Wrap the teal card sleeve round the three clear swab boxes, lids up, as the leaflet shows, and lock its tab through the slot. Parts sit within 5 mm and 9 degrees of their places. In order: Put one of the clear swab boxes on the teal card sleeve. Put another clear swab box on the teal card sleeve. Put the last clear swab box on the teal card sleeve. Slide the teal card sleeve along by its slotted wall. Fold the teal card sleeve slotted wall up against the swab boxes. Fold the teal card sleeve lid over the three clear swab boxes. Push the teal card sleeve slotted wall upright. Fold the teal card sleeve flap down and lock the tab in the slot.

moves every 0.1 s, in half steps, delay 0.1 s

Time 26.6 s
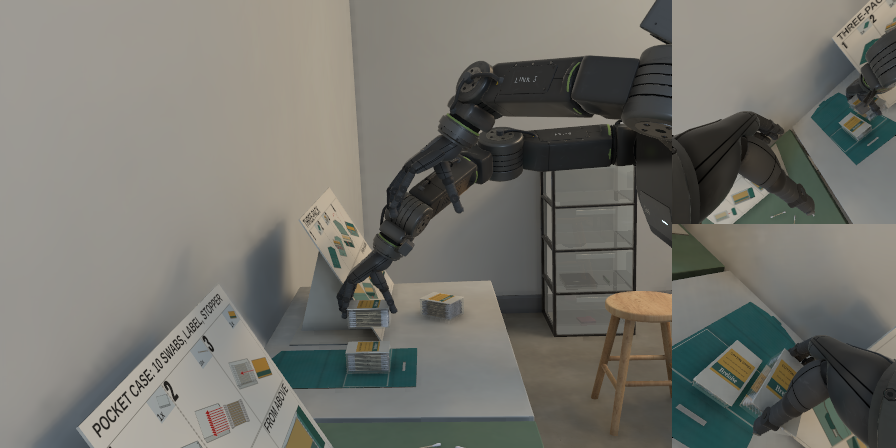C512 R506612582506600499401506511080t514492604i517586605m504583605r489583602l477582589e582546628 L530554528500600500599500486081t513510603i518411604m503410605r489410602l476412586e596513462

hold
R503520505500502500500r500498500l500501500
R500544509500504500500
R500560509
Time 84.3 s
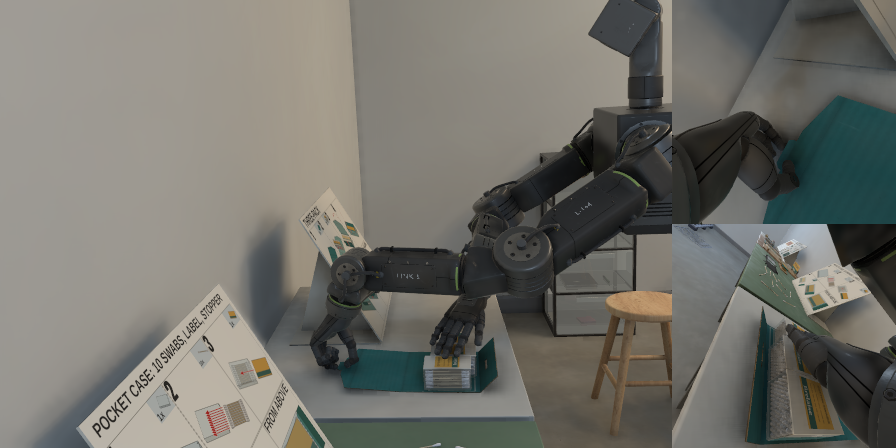C512 R552631565492599488446486417025t547587562i522622580m503629585r485622582l466603571e587584662 L492635565523595481584471454007t514475591i515447592m505464562r492467555l482467550e572582539

L513502498505500511500
L511502499512502519500
L510504497515502526500
Rm504486513 L510504497518502531500
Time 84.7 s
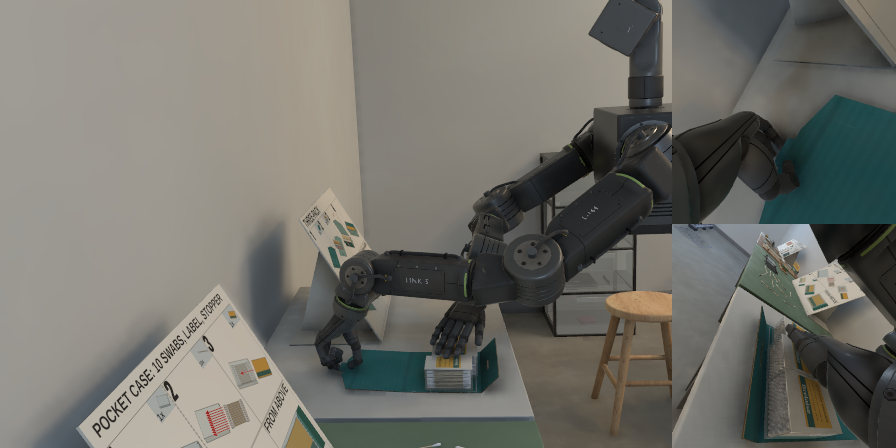C512 R552631565492599488446486417026t547587562i522622580m506629585r485622582l466603571e587584662 L493635565514598486586480453008t514475591i515446592m505464562r492467555l482467550e576585533

Rm503486513 L510504497520502535500
L510502497522502534500i499501499
L511500499521502532500
Rm502486513 L511498499515502526500i500503499
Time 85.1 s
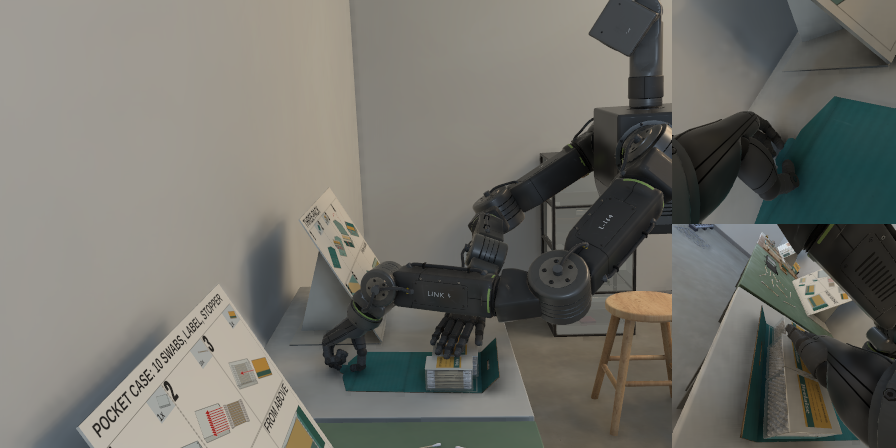C512 R552631565492599488446486417026t547587562i522622580m505629586r485622582l466603571e587584662 L494636565495600496587502451008t514475590i514444592m505464562r492467555l482467550e584591526

L513498498512502519500
L513500498
Rm501486512 L513502498i500504498
Rm500486512 L511502499498500496500
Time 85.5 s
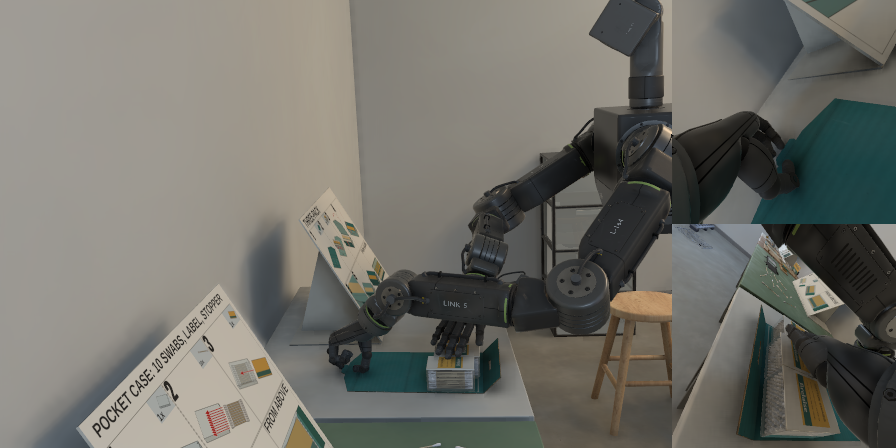C512 R552631565492599488446486417025t547587562i522622580m507629586r485622582l466603571e587583662 L495635565487599501586512451008t514475590i514444593m505464562r492467555l482467550e589593522

L511504499494498492500i501505497
L506504499491498487500i501506497
Rm498486513 L506504499490500485500i501507497
L504504500494500487500t501501500
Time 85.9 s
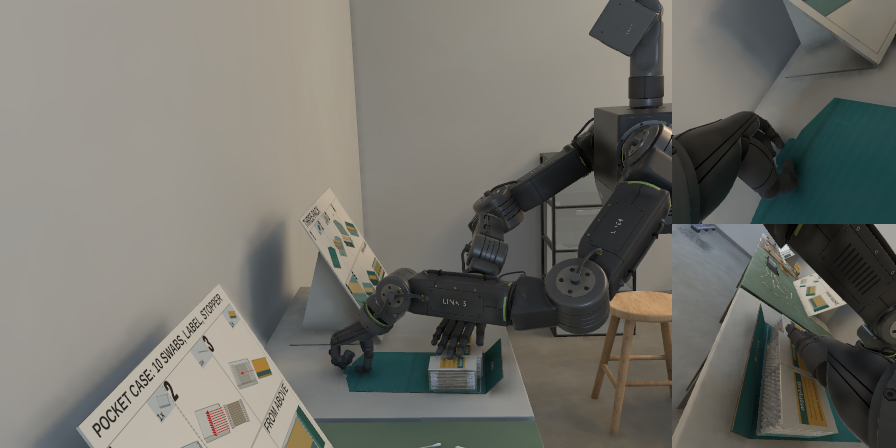C512 R552631565492599488447486417025t547587562i522622580m509628586r485622582l466603571e587583662 L496636565493600498587505451008t514474590i514443592m505464562r492467555l482467550e587592523

Rm497486513 L504502500i501508497
Rm495486513 L504494500498500496500i501509497
L500486500498500496500
Rm494487513 L489470505t500500501
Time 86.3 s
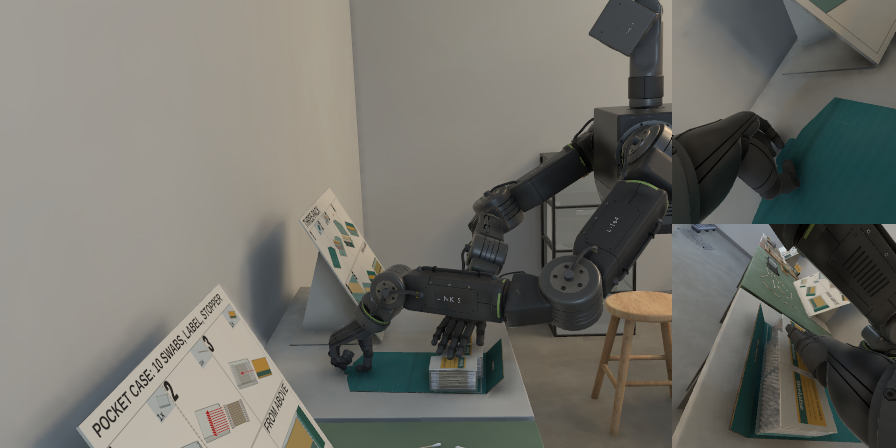C512 R552631565492599488447486416025t547587562i522622580m509628586r485622582l466603571e587583662 L496635564496600496587501451008t515475590i514445592m505464562r492467555l482467550e586591524

Rm493487513 L479460513i501509496
L474458520502496504500
Rm492486513 L471460526507494510500i500503498
Rm492485513 L465462533512490519500i499497502
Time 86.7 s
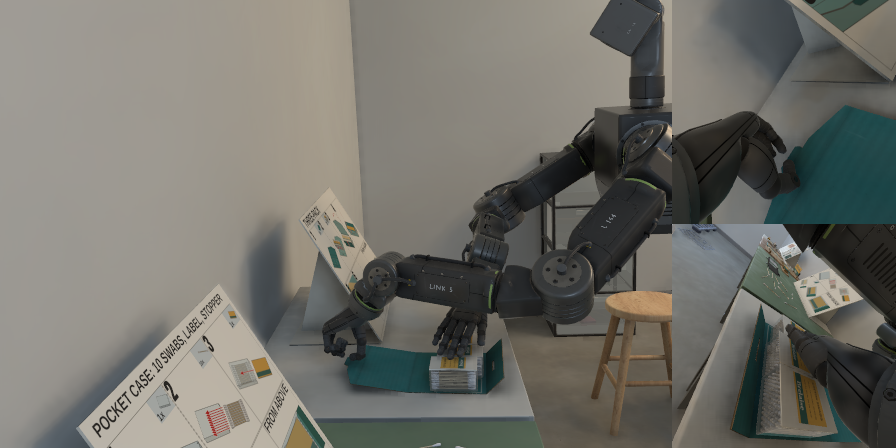C512 R552631565492599488447486416025t547587562i522622580m507629586r485622582l466603571e587583662 L493629567496600497588502452004t515475591i516453589m505464562r492467555l482467550e582589527

Rm491485513 L460456540517488525500i499494503
Rm491486512 L457454544519486529500
Rm491487511 L457454544521486528500
Rm491487511 L463462539516488523500e493502521
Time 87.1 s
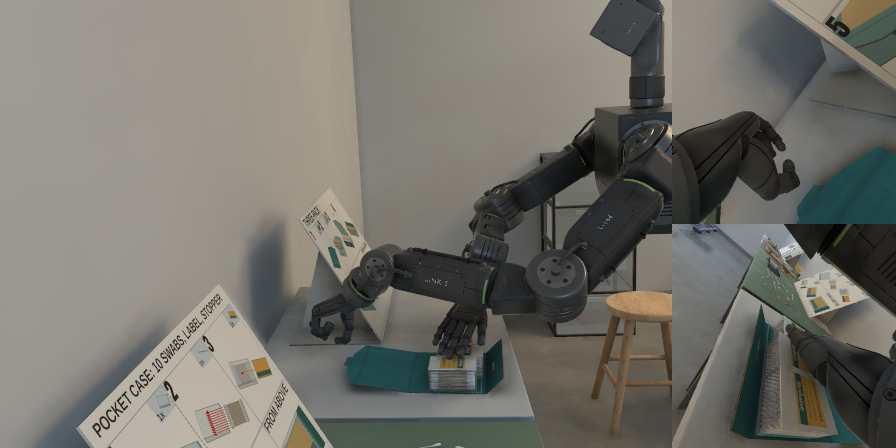C512 R552631565492599488448486416025t547587562i522622580m504629586r485622582l466603571e587583662 L485622574481598506589519460007t515475591i515447591m505464562r492467555l482467550e581590530

L472470530513490518500i500499500
L485482519
hold
Rm495487511 L499496503
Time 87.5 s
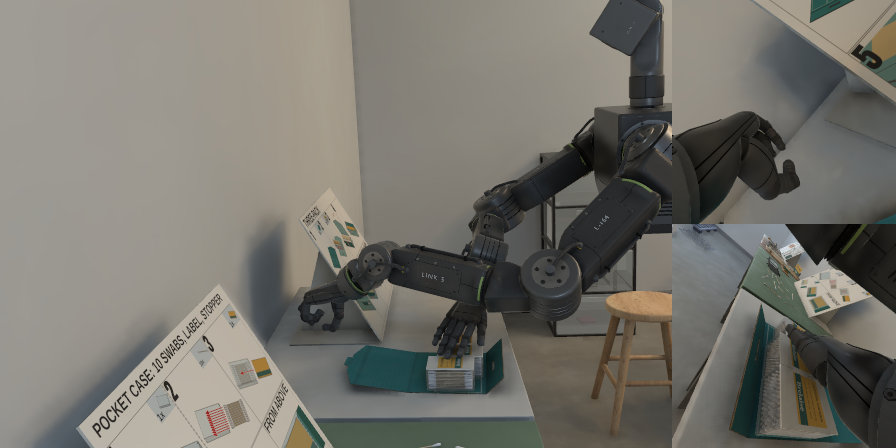C512 R552631565492599488448486416025t547587562i522622580m502629586r485622582l466603571e587583662 L481618578474596510589528465008t515475591i515446592m505464562r492467555l482467550e580590533

hold
hold
L506504495495502494500
Rm496486512 L511508490491504487500
L518514482484506477500
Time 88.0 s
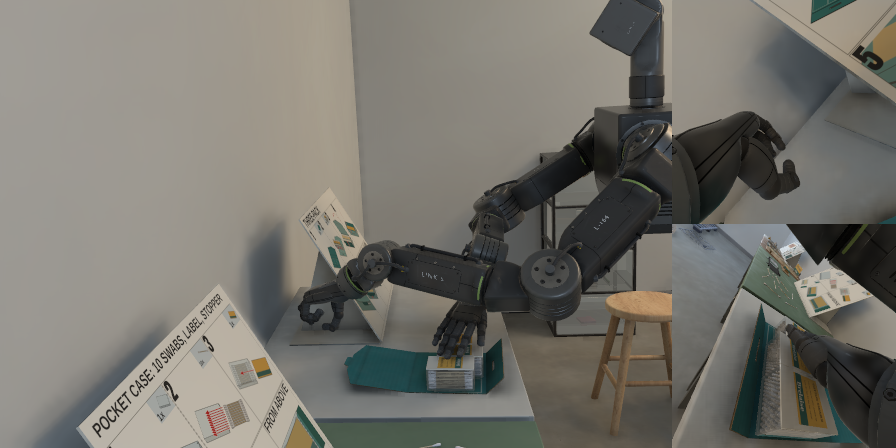C512 R552631565492599488447486416025t547587562i522622580m502629585r485622582l466603571e587583662 L482618577476597509590526464008t515475591i515446592m505464562r492467555l482467550e580589532

Rm496486513 L522518478480508470500
L528518475478510464500
Rm497486513 L528520475476510461500
L529520474476512461500
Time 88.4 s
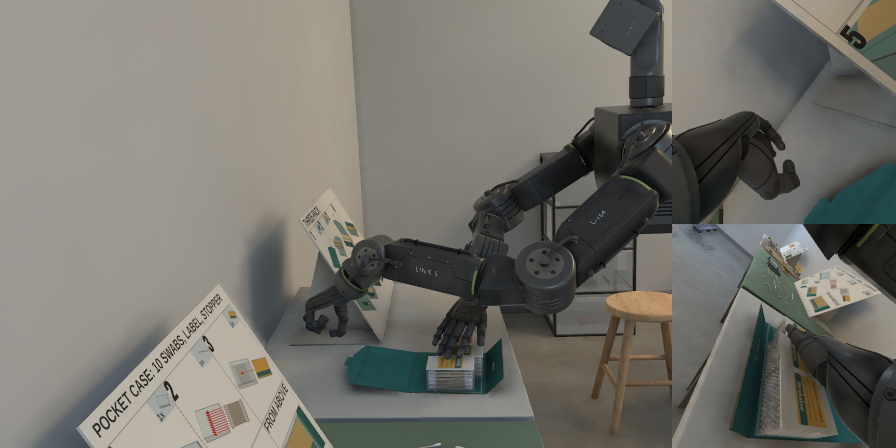C512 R552631565492599488447486416025t547587562i522622580m503629585r485622582l466603571e587583662 L486622572495600498590504458008t515475591i515446592m505464562r492467555l482467550e577585532

L527520473476512461500
L529520472476510461500
L528522475477510462500e471466523
L523522479480508465500e472464525
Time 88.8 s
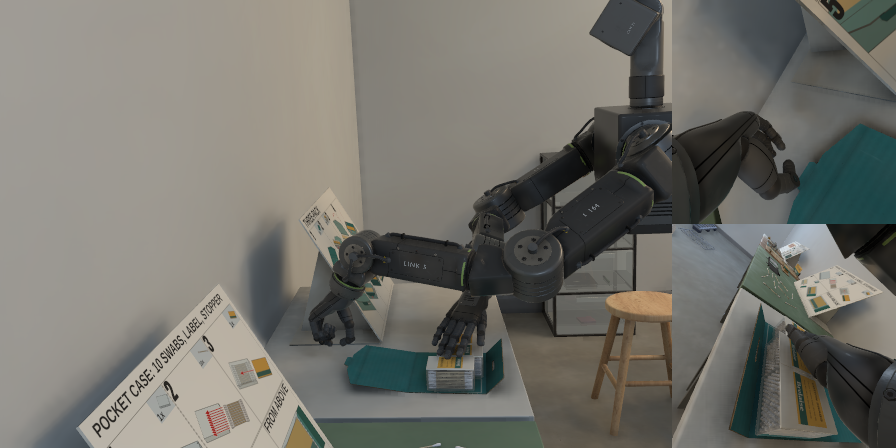C512 R552631565492599488447486416025t547587562i522622580m503629585r485622582l466603571e587583662 L491626567516597485586478453008t515475591i515446592m505464562r492467555l482467550e573581535

L518522487483506471500e473464527
Rm497486513 L510522493487504478500e475470530
L504522498490502485500e480478532
L498520501493500490500e483484533
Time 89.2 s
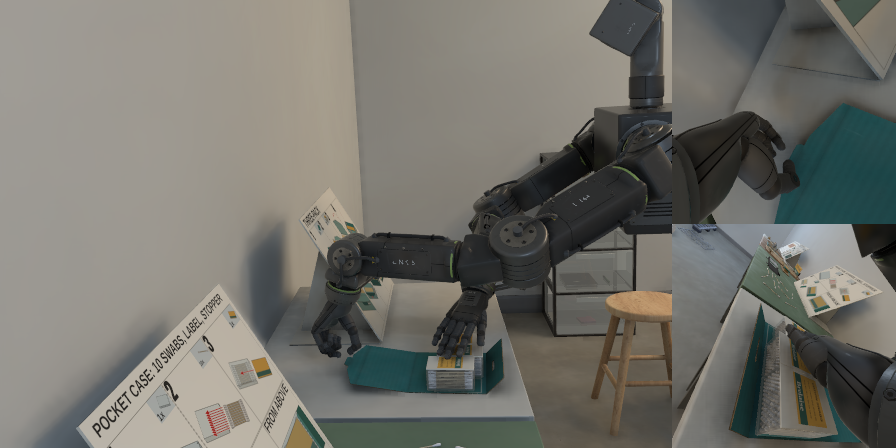C512 R552631565492599488447486416026t547587562i522622580m503629585r485622582l466603571e587583662 L494630565530593476580462453008t515475591i515446592m505464562r492467555l482467550e569576539

L499520503494498492500
L501520502
L505518502
L509514500
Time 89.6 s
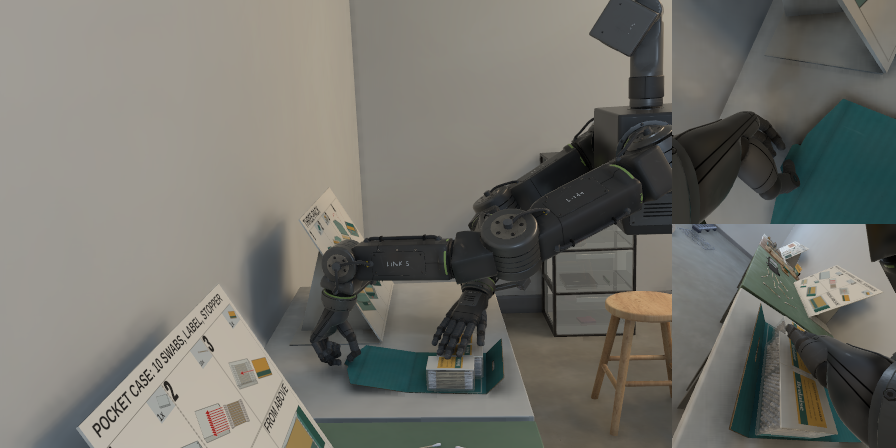C512 R552631565492599488447486416026t547587562i522622580m503629586r485622582l466603571e587583662 L494633565533591474579458455008t515475591i515446592m505464562r492467555l482467550e567575543

L513508500
L513504498
L513502498
Rm497486512 L511502499
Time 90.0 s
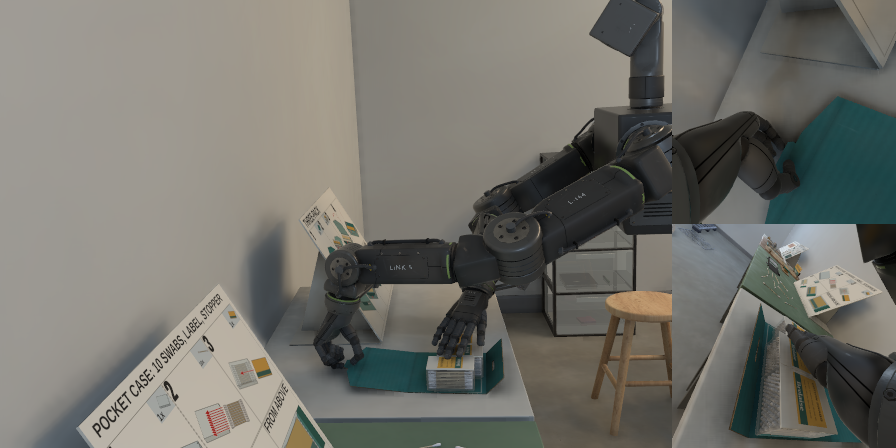C512 R552631565492599488447486416025t547587562i522622580m503629586r485622582l466603571e587583662 L495634565533591474579459455008t515475591i515446591m505464562r492467555l482467550e568576541

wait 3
Li499500501
hold
hold
Rm498486513 L504500498500500500500
L505502497501500502500
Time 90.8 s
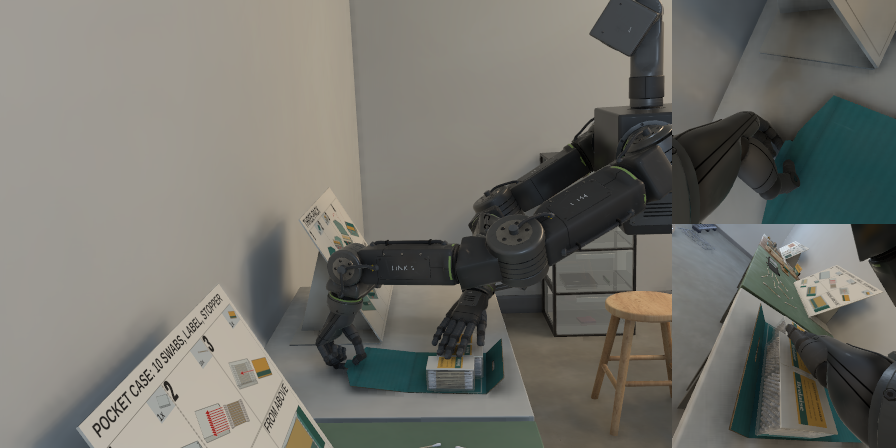C512 R552631565492599488447486416025t547587562i522622580m503629585r485622582l466603571e587583662 L496634565533591474579459455008t515475591i515446592m505464562r492467555l482467550e569577540

L507502496503500505500
Rm497486513 L507502496504500509500
L507504496510500515500
L505504497516500523500i500500499
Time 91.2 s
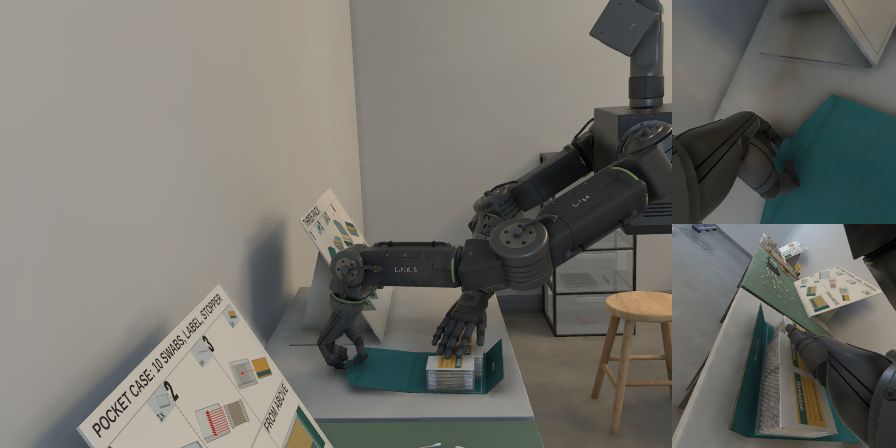C512 R552631565492599488447486416026t547587562i522622580m504629585r485622582l466603571e587583662 L497634565529592476580462454008t515475591i515446592m505464562r492467555l482467550e571579536

L505506497520502530500
L504506500522502534500
L504504500522502536500
L504504500522502534500t499500500
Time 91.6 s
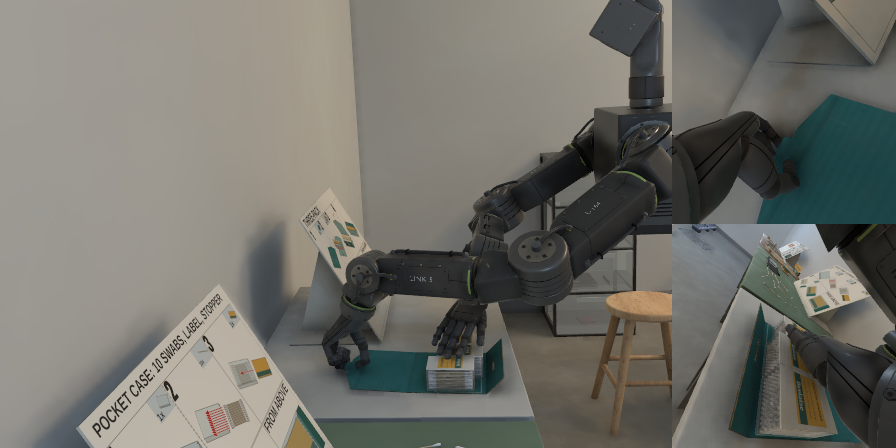C512 R552631565492599488447486416025t547587562i522622580m504629586r485622582l466603571e587583662 L497635565513598485585481450008t515475591i515446592m505464562r492467555l482467550e578583527

L504502500515502526500
hold
Li500502499
hold
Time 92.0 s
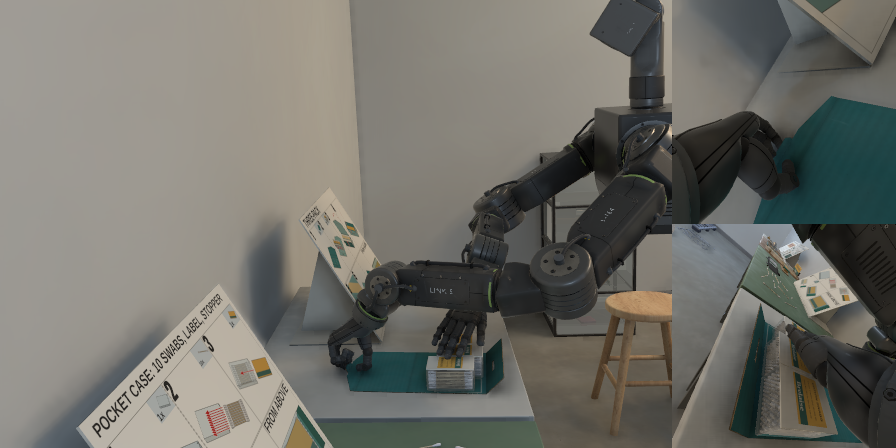C512 R552631565492599488447486416025t547587562i522622580m504629586r485622582l466603571e587583662 L497636565500600493586497449007t514474590i514445592m505464562r492467555l482467550e583586522

hold
hold
Rm497485513 Lt500501500
Li500502499
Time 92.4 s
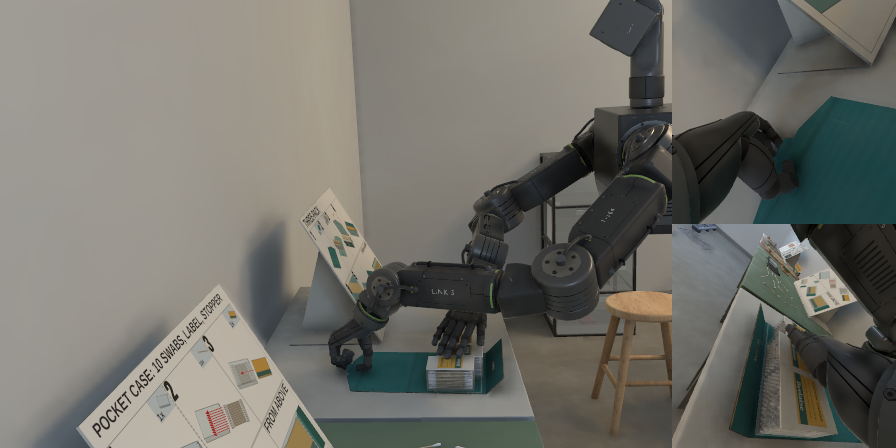C512 R552631565492599488447486416025t547587562i522622580m504629586r485622582l466603571e587583662 L497636565500600493586497449007t514475590i515446592m505464562r492467555l482467550e583586522

L502500499505500506500
L504500500509500513500t500501501i500502499
L506498499511502517500
Rm497486513 L508498498511502517500i500502499
L508498498509502513500
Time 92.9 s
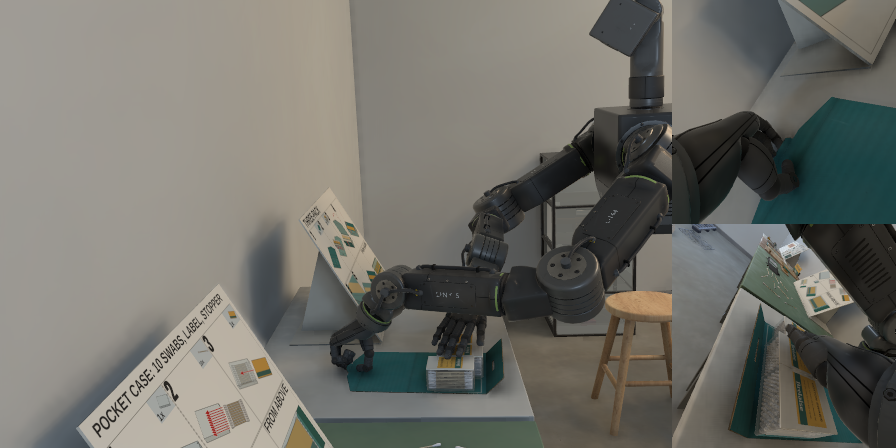C512 R552631565492599488447486416025t547587562i522622580m504629586r485622582l466603571e587583662 L497635565493600498586505448007t514474590i515446592m505464562r492467555l482467550e586587519

L509498500508500512500
L511500499i500503499
L511502499502500504500
L511502499498500496500
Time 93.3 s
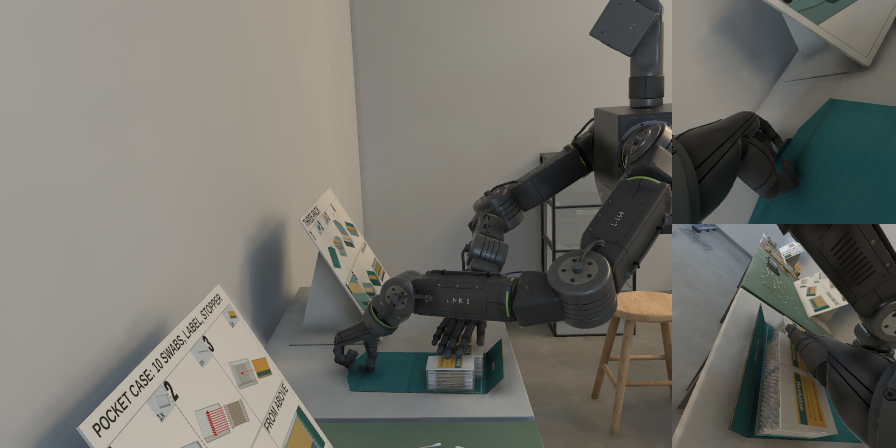C512 R552631565492599488447486416025t547587562i522622580m504629586r485622582l466603571e587583662 L498635564487599502585512449007t514475590i515446592m505464562r492467555l482467550e589588517

L509504500494500492500t501501501
L509504500491500487500
L507504501490500485500
Li501507497
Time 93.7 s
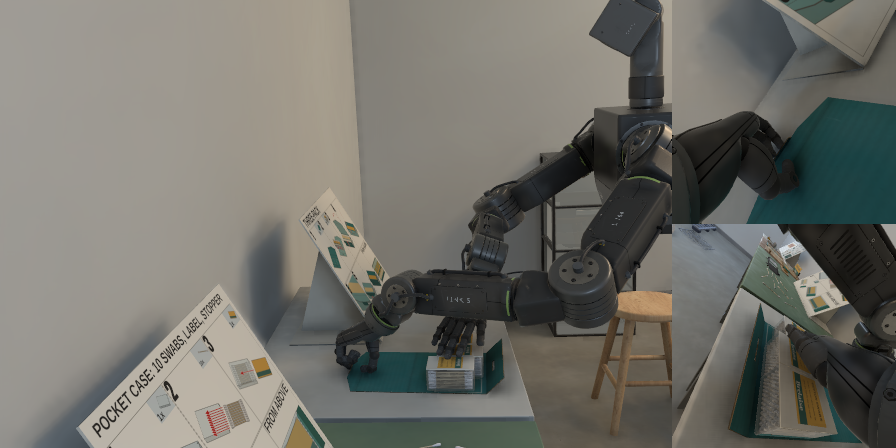C512 R552631565492599488447486416025t547587562i522622580m504629586r485622582l466603571e587583662 L499636564491600499585507448008t514474590i514443593m505464562r492467555l482467550e587587518

Rm496486512 Lt500503502
hold
Lt500502501i501509496
Li502509496
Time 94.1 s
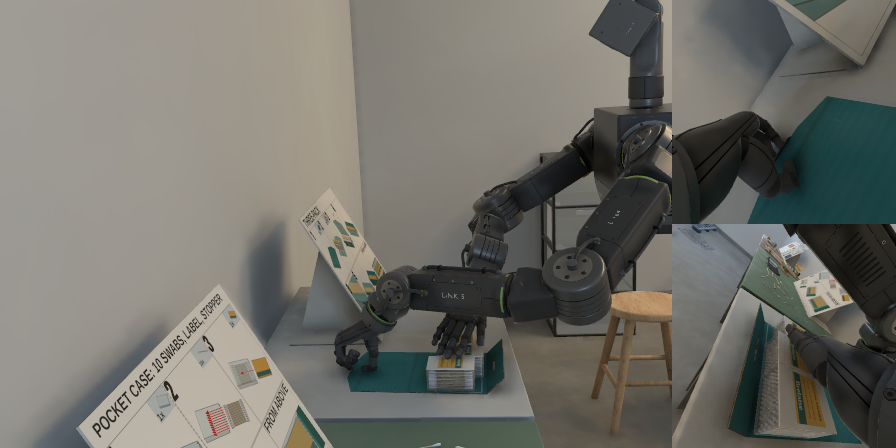C512 R552631565492599488447486416025t547587562i522622580m504629586r485622582l466603571e587583662 L499636564495600497586503448009t515475591i514443593m505464562r492467555l482467550e586587519

Li502510496
Lt500502500i502510495
Li502511495
Rm495486513
Lt500500499
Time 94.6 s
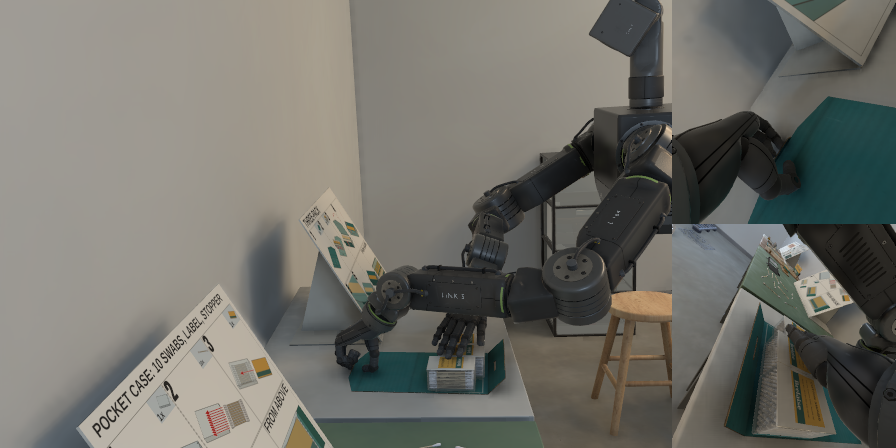C512 R552631565492599488447486416025t547587562i522622580m504629586r485622582l466603571e587583662 L499636564495600497586503448010t515476590i514444592m505464562r492467555l482467550e586587519

L502502499501500502500i502511495
L500500500502502504500t499499499
L498498501505502511500
L500496500511502517500i502510495
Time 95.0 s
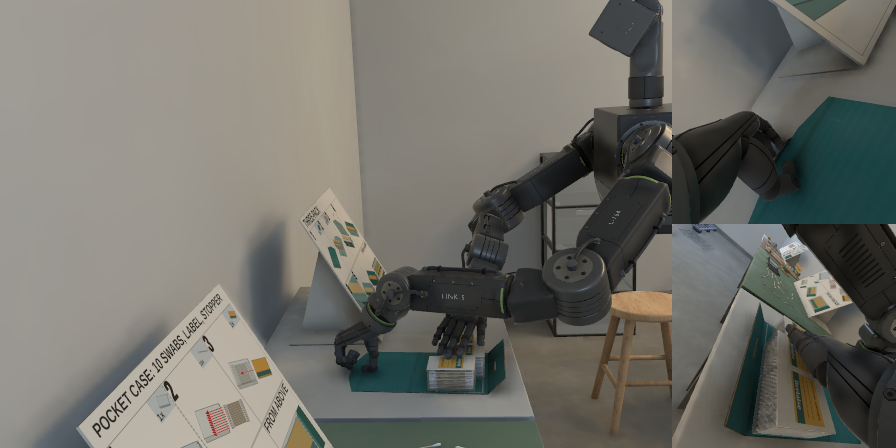C512 R552631565492599488447486416025t547587562i522622580m504629586r485622582l466603571e587583662 L498636565493600498585505448008t514476589i515447592m505464562r492467555l482467550e587587518

L502496499513502521500t500499501
Rm494486512 L505496497513502521500
L507496496511502517500i501507496
L508498498
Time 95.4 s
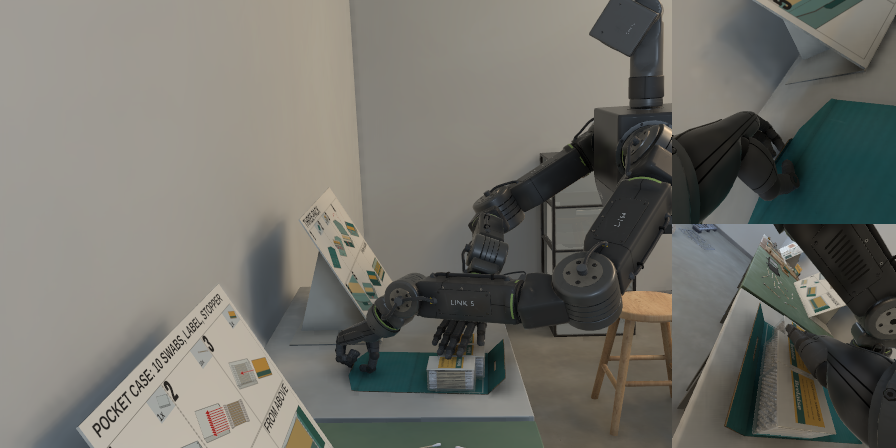C512 R552631565492599488447486416025t547587562i522622580m504629586r485622582l466603571e587583662 L498635565482598505583518448006t514475590i515448591m505464562r492467555l482467550e590589516

L510500497502500504500t500500501i501506496
L513502498498500496500
L513504498494500492500
L513504498490500485500
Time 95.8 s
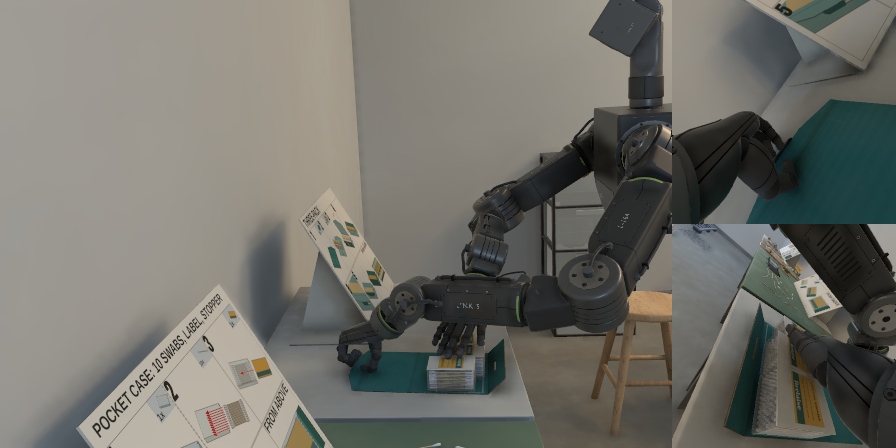C512 R552631565492599488447486416025t547587562i522622580m504629586r485622582l466603571e587583662 L499635564482598505583518448007t514474590i515446591m505464562r492467555l482467550e591589515

L508504498489498483500t501501501
L506504499488498481500
Rm495487512 L506504499490498485500
hold
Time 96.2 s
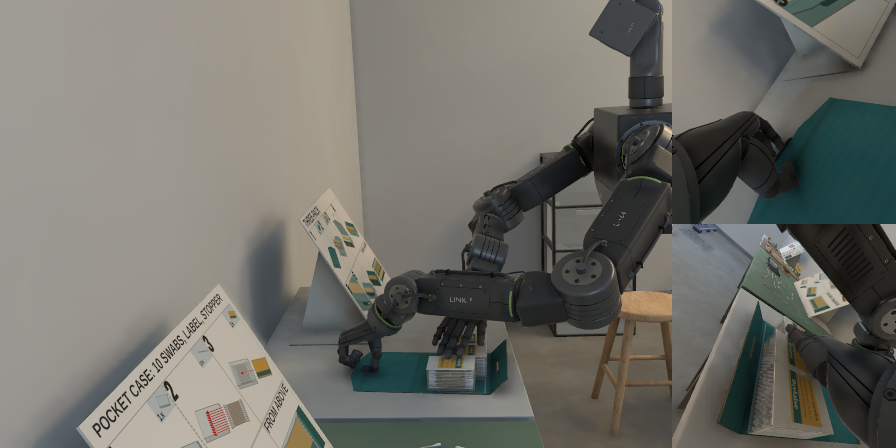C512 R552631565492599488447486416025t547587562i522622580m504629586r485622582l466603571e587583662 L500635564491600499585507448007t515474590i515446592m505464562r492467555l482467550e588587517

Lt500502501
hold
Li501508496
hold
Rm497486513
hold
Li501508497
hold
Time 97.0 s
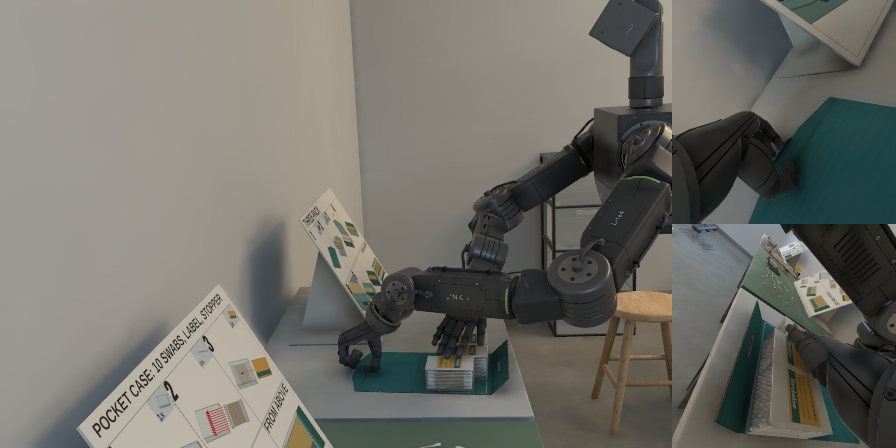C512 R552631565492599488447486416026t547587562i522622580m503629586r485622582l466603571e587583662 L500636564493600498585505448007t515475590i515446591m505464562r492467555l482467550e588587517

Rm498486512
L500500500501502502500t500502501
L498500501503504505500
R500506504 L498502501508504512500
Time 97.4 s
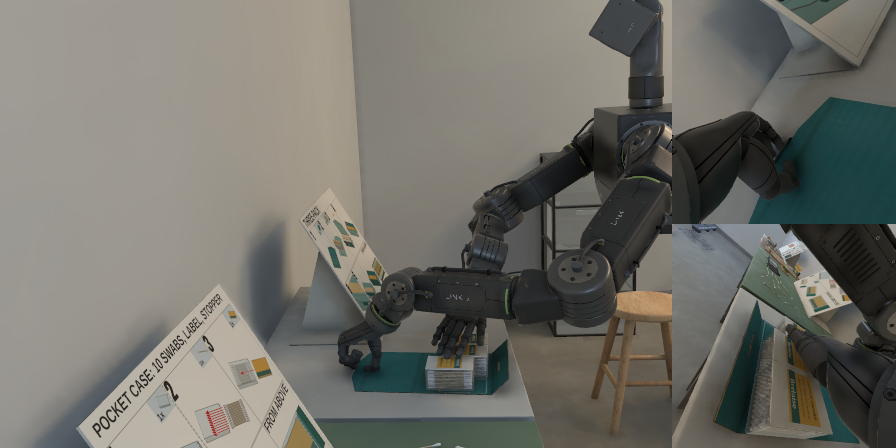C512 R552631565492599488447486416025t547587562i522622580m503629585r485622582l466603571e587583662 L500635564492600498585506448008t515476591i515447592m505464562r492467555l482467550e588587517

R500504504m498486513 L497504499512502519500
R499502503 L500508500513502521500
R497500504 L500508500511502517500t499500501i501505497
R496500502m499487512 L498510501t499500501
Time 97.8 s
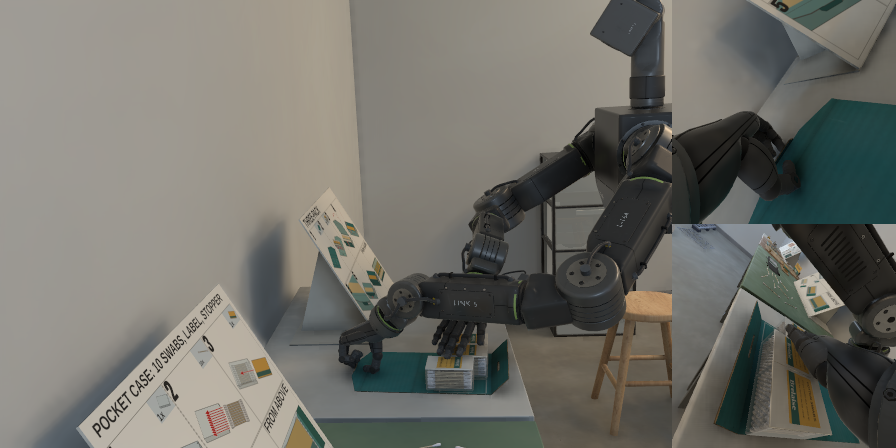C512 R552630565493599489447486416025t547587562i522622580m502628587r485622582l466603571e587583661 L499635564482598505583518447007t515476590i515448592m505464562r492467555l482467550e591589515

Rm499488511 L494510501t499500501i501504497
R497502504m499489510 L490510503t499500501
L488510504501500502500t499500501i501503497
R499504503 L487510504t499501502i500502498
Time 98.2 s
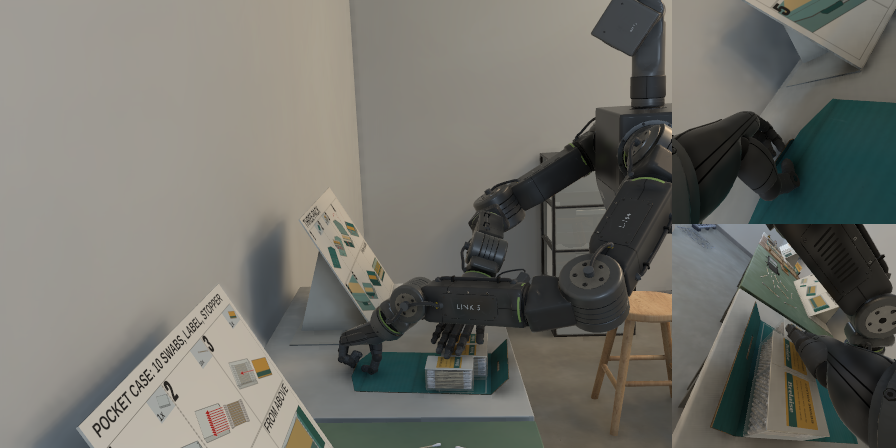C512 R552630565493599489447487416024t547587562i522622580m503626588r485622582l466603571e587582661 L498635565481598506583520447005t515475589i516451589m505464562r492467555l482467550e591589516

Rm499490509 L487508504i500499500
L485508505i499497501
Rm499491508 L487510504i499496503
hold
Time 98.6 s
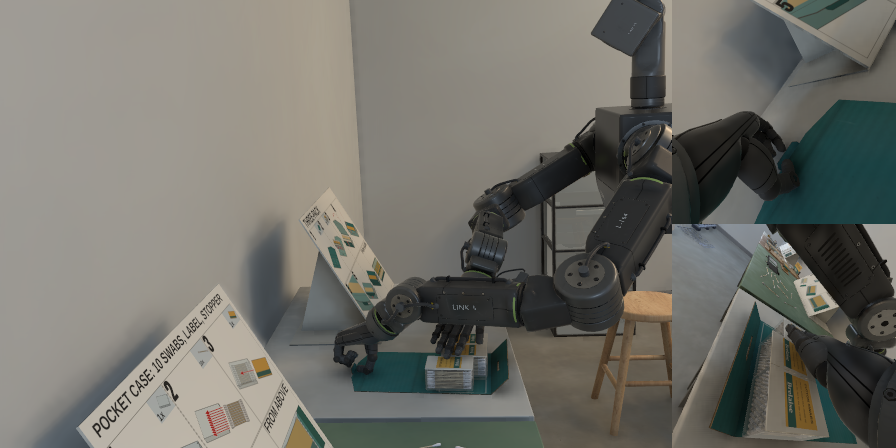C512 R552630565493599489447487416024t547587562i522622580m503626589r485622582l466603571e587582661 L496635565480598506583520447006t515475589i515448590m505464562r492467555l482467550e589589517

Rm499492507
Li500499500
Rm499493507
Rm499494506 Lt499501502
Rm499494506
Rm499493506
hold
Rm499494505
Rm499495505
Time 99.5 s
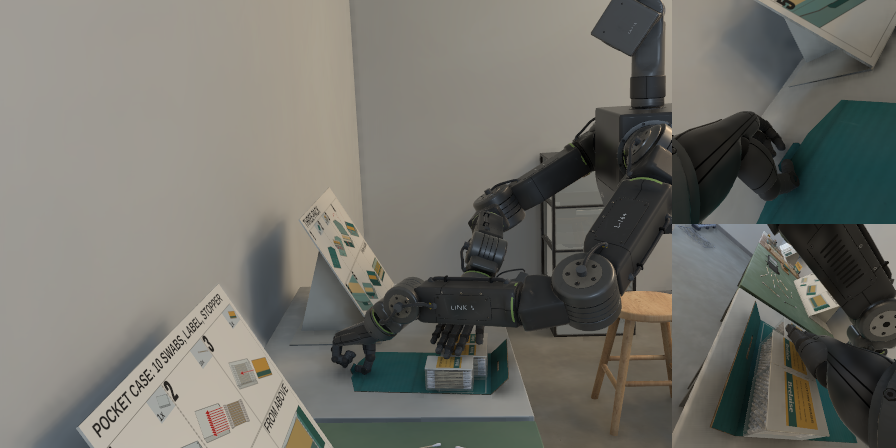C512 R552630565493599490446488416025t547587562i522622580m504627587r485622582l466603571e587582661 L496635565480598506583520447007t515474589i515446591m505464562r492467555l482467550e589589518

Rm499494505 L500508500
Rm499495505 L504506500
Rm499494506 L509506500
R503502501 L514506497
R509502500m499494506 L516506496t499502503
R514502497 L514506497t500504503
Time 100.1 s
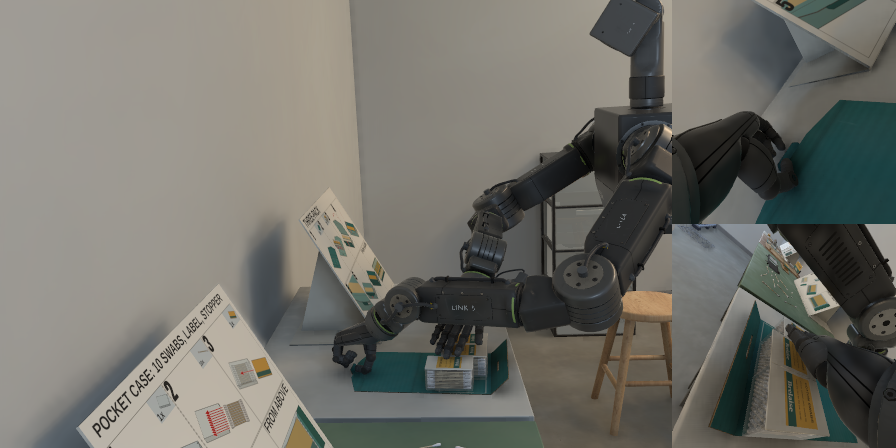C512 R552630565493599490446488416025t547587562i522622580m504627587r485622582l466603571e587583661 L497635565480598506583520447004t514472589i515446591m505464562r492467555l482467550e590589516

R518502495m499495505 L511506499
R521502494 Lt501507503
R523502493 Lt501508503
R523502493 Lt501509503
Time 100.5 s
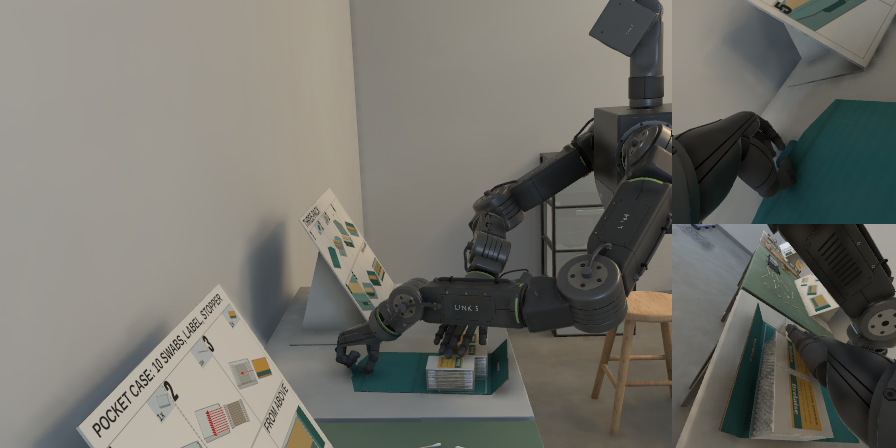C512 R554630564493599490446488417025t547587562i522622580m501628586r485622582l466603571e587583661 L498635565480598506583520447004t514471590i515446591m505464562r492467555l482467550e591589515

R520502495m503495505
R516502496m504495505 Lt501508503
hold
Rm504496505
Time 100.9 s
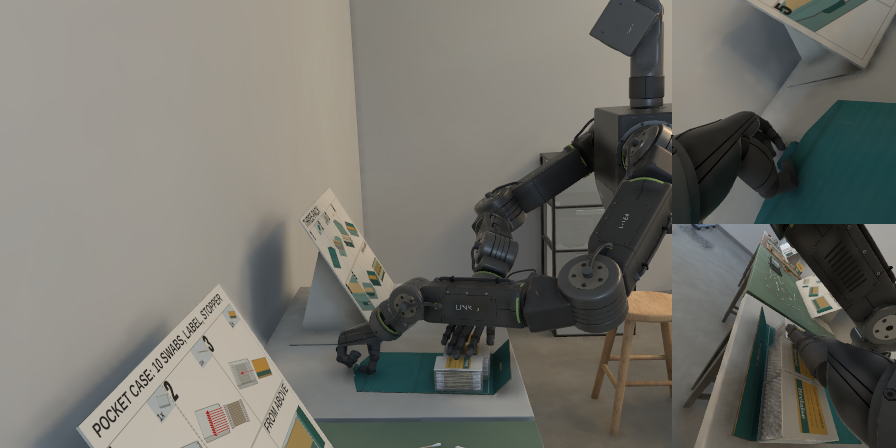C512 R557630563493599490446488417025t547587562i522622580m502628587r485622582l466603571e588584660 L498635565480598506583520447007t514474590i515446591m505464562r492467555l482467550e591589515

R504502500 Lt502506502
Rm504496505
Rm503496504 Lt502506501
Rm503497504
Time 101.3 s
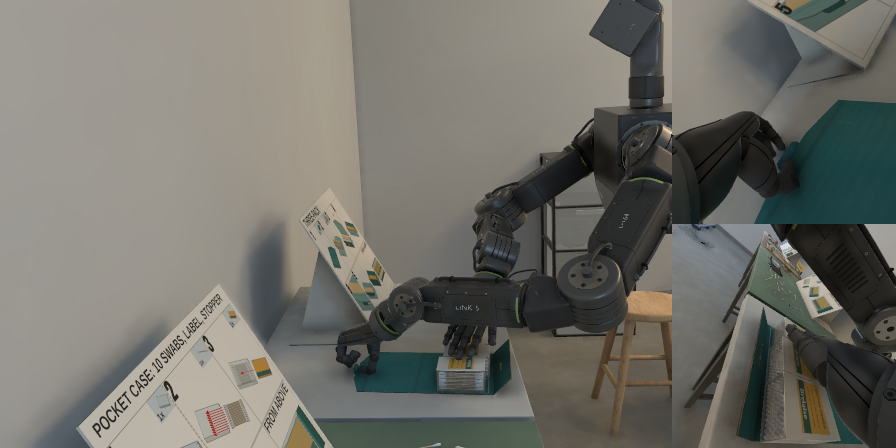C512 R557630563493599490446488417025t547587562i522622580m504629586r485622582l466603571e588584660 L498635564480598506583520447007t514475589i515446591m505464562r492467555l482467550e591589515

hold
R503502501m502497503 Lt501505501
Lt501505501
Rm501497503 Lt501505502
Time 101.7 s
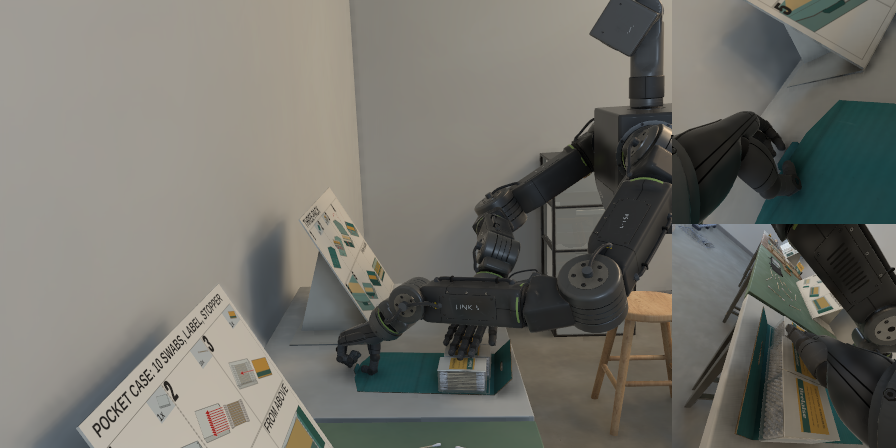C512 R557630563494599490446488417025t547587562i522622580m505629586r485622582l466603571e588584660 L498635565480598506583520447010t515477589i515446591m505464562r492467555l482467550e591589515

Lt501504501
Rm500496504 Lt500506502
Lt500504501
Rm499496504 Lt500506502
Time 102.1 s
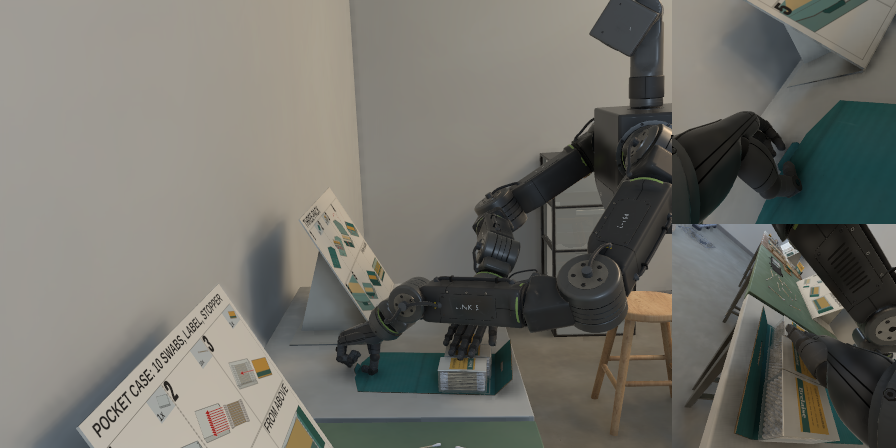C512 R557630563494599490446488417025t547587562i522622580m505629586r485622582l466603571e588584660 L498635565480598506583520447011t515479589i515446591m505464562r492467555l482467550e591589516

Lt500507502
Lt500506501
Rm499496504 L504510500t500505500
hold
hold
Rm499496505
Lt501505501
hold
hold
Rm499496504 Lt502505501
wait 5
Lt502505501
hold
hold
Rm498497504
hold
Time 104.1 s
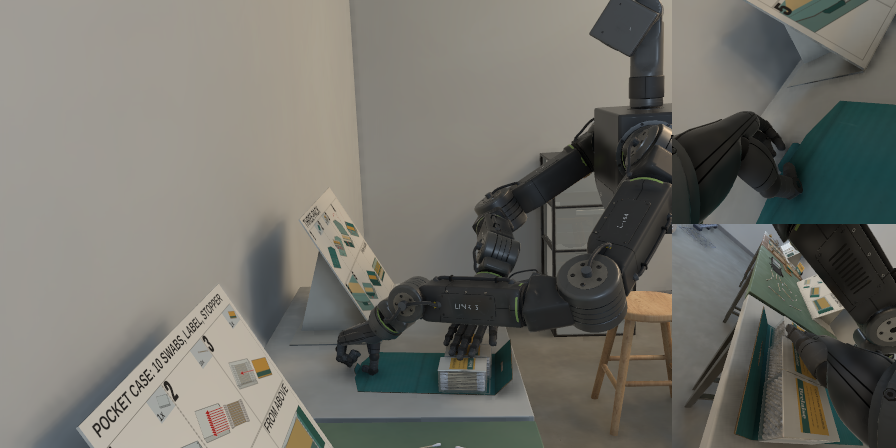C512 R557630563494599490446488416025t547587562i522622580m504629586r485622582l466603571e588584660 L498635565480598506583520447012t515479589i515446591m505464562r492467555l482467550e591589516

Rm499497503
Rm499497503
hold
Rm499497503
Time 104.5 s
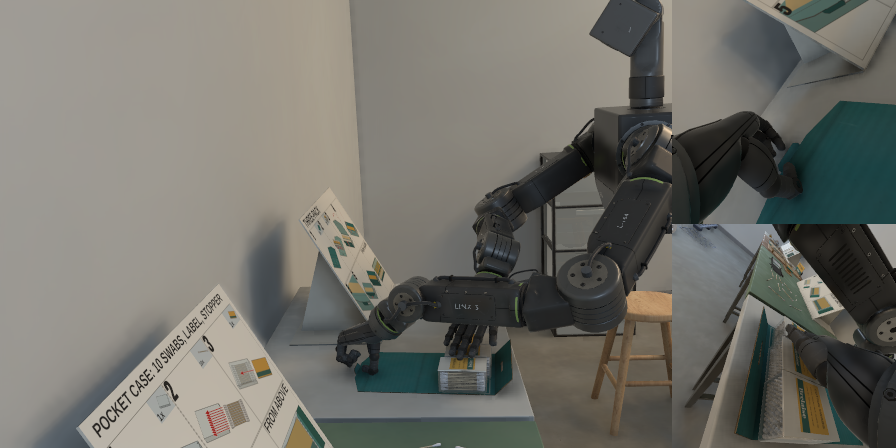C512 R557630563494599490446488416026t547587562i522622580m504629585r485622582l466603571e588584660 L498635565480598506583520447012t515479589i515446591m505464562r492467555l482467550e591589516

hold
Rm499496503
hold
Rm499496504
Rm499496504
hold
Rm499496505
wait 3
Rm499497504
hold
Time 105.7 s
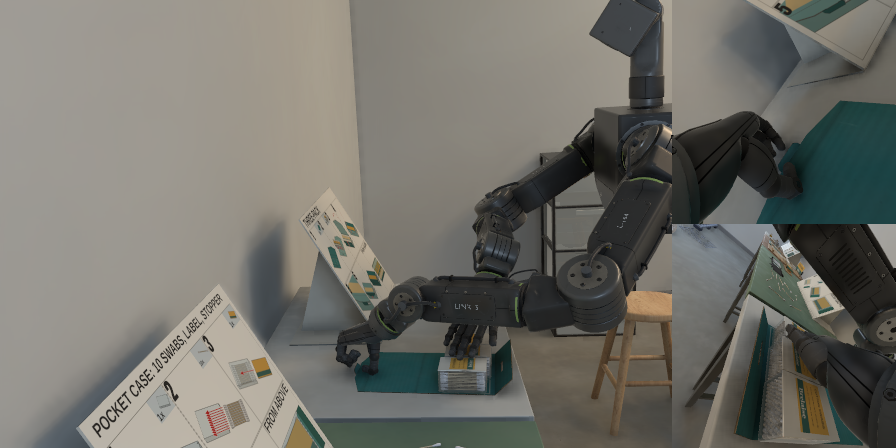C512 R557630563494599490446488416026t547587562i522622580m504629586r485622582l466603571e588584660 L498635565480598506583520447012t515479589i515446591m505464562r492467555l482467550e591589516

hold
Rm499497503
hold
hold
Rm499496504
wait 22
Rm500497504
Lt501505501
hold
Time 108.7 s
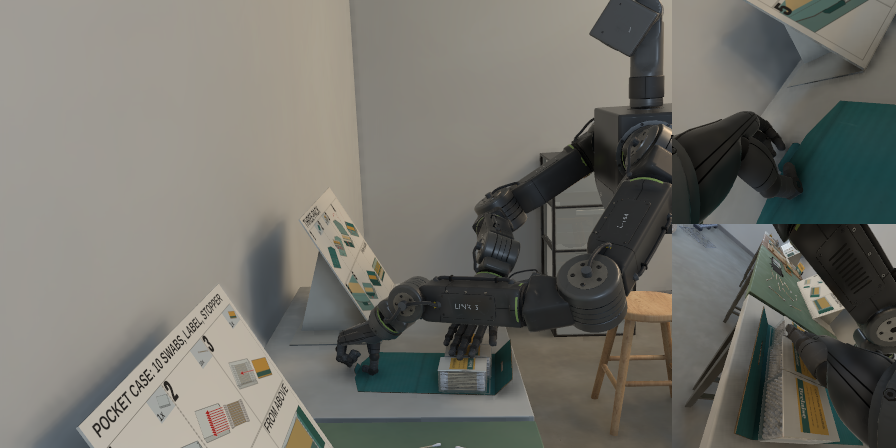C512 R557630563494599490446488416026t547587562i522622580m504629585r485622582l466603571e588584660 L498635565480598506583520447012t515480589i515446591m505464562r492467555l482467550e591589516

Rm499497503
hold
hold
Rm499496504
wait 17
Rm499496505
hold
hold
Rm499497503
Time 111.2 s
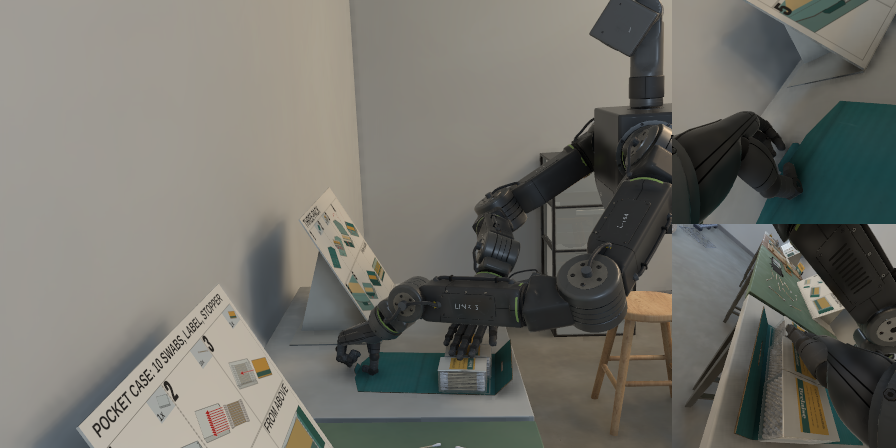C512 R557630563494599490446488416025t547587562i522622580m504629585r485622582l466603571e588584660 L498635565480598506583520447012t515480589i515446591m505464562r492467555l482467550e591589516

hold
Lt502505501
Rm499496504
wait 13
Lt501505501
hold
hold
hold
hold
hold
Rm499496505
hold
hold
Rm499497503
hold
hold
Rm499496504
hold
hold
hold
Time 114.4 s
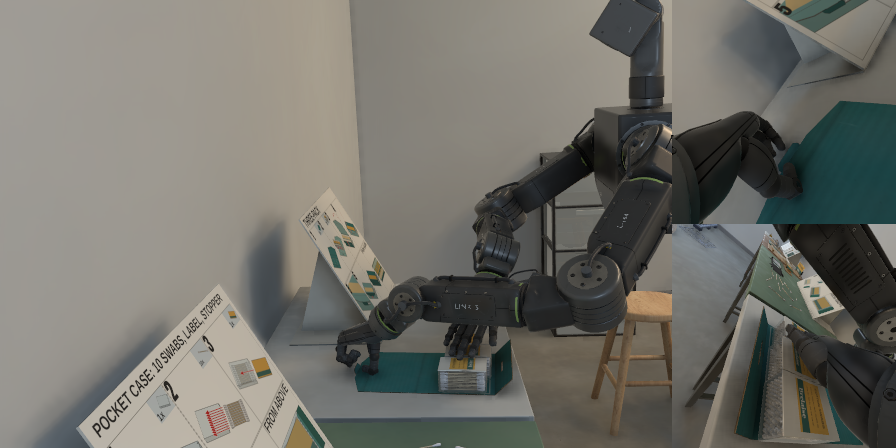C512 R557630563494599490446488416025t547587562i522622580m504629586r485622582l466603571e588584660 L498635565480598506583520447012t515480589i515446591m505464562r492467555l482467550e591589516

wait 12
Rm499496505
hold
hold
Lt502505501
hold
hold
hold
hold
hold
hold
hold
hold
hold
Rm499495504
hold
Rm499496503
